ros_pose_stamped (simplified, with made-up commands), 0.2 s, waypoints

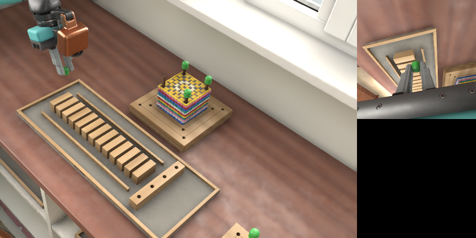R 558 -12 905, -5 -33 -94, 99 -16 0, 17. Camera -34 -667 1593, 64 33 -70, 55 -83 11
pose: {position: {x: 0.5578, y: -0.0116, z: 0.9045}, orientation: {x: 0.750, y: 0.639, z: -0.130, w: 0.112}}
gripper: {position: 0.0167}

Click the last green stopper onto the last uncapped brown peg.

pose: {position: {x: 0.5827, y: -0.0598, z: 0.9366}, orientation: {x: 0.751, y: 0.637, z: -0.131, w: 0.115}}
gripper: {position: 0.0000}
